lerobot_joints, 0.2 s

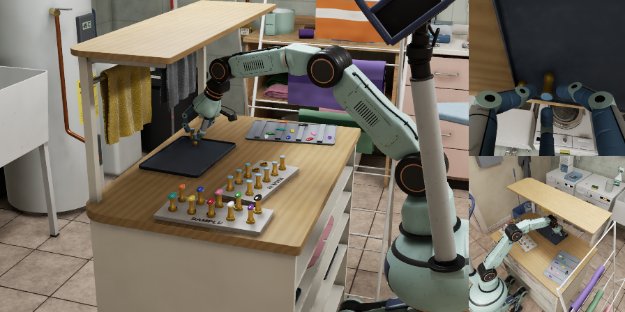R joints 14 29 63 5 49 -78, 692 -158 900, 44 -9 -89, 43 89 12, 30, tips 0 -23 146, 20 11 147, -20 12 146. Torso joints 82. Base. Camera -60 1735 1600, 29 -89 -36, -95 -31 0
{"j1.pos": 13.8, "j2.pos": 29.5, "j3.pos": 62.7, "j4.pos": 4.7, "j5.pos": 48.6, "j6.pos": -77.7, "grip.pos": 21, "thumb_x.pos": 0.0, "thumb_y.pos": -23.3, "thumb_z.pos": 146.3, "index_x.pos": 19.7, "index_y.pos": 11.1, "index_z.pos": 146.8, "middle_x.pos": -20.4, "middle_y.pos": 11.7, "middle_z.pos": 146.2, "t1.pos": 82.5, "forward.pos": 0.0, "left.pos": 0.0, "turn_left.pos": 0.0}

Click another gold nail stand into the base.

{"j1.pos": 13.7, "j2.pos": 29.8, "j3.pos": 64.1, "j4.pos": 4.8, "j5.pos": 46.7, "j6.pos": -77.8, "grip.pos": 16, "thumb_x.pos": 0.0, "thumb_y.pos": -19.3, "thumb_z.pos": 146.3, "index_x.pos": 14.7, "index_y.pos": 8.1, "index_z.pos": 145.8, "middle_x.pos": -17.4, "middle_y.pos": 10.3, "middle_z.pos": 146.2, "t1.pos": 82.5, "forward.pos": 0.0, "left.pos": 0.0, "turn_left.pos": 0.0}
